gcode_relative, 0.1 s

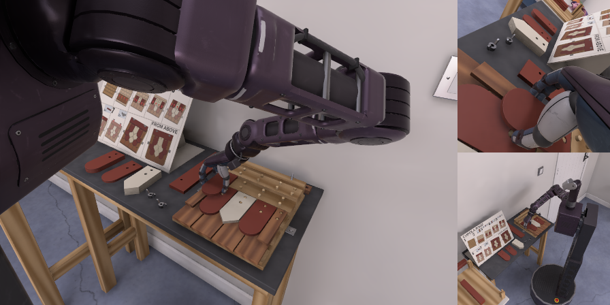R 398 -169 48, -3 1 -100, 40 92 0, 51, tips 13 7 105, 20 70 105, 5 71 106, -9 36 47, -18 35 43. Base. Camera -153 -272 475, 86 11 -50, 16 -98 6

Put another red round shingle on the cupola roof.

G91 G1 X0.0 Y0.0 Z0.0 A0.0 B0.0 C0.0 S55.5
M100 (thumb) 0.1 -2.1 0.0
M100 (index) 0.1 2.6 0.0
M100 (middle) -0.3 2.1 -0.4
